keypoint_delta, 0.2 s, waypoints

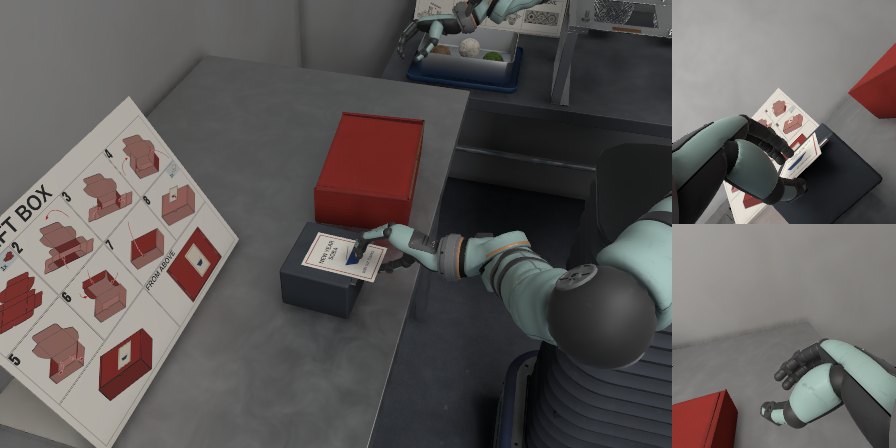R 143 596 1183, -56 57 -60, -73 1 69, 26, tips 13 20 105, 18 59 105, 3 59 105. L 47 672 674, -63 74 22, 70 67 -24, 27, tips 12 -20 105, 18 -59 106, 4 -60 105. Base. Camera 1556, -1 67 75, 100 1 0

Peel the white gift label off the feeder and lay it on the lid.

R500501500503498497497498503t501499499i500500500m500500500 L500500499493493503506506498t500495500i500507500m500505500 B500500500
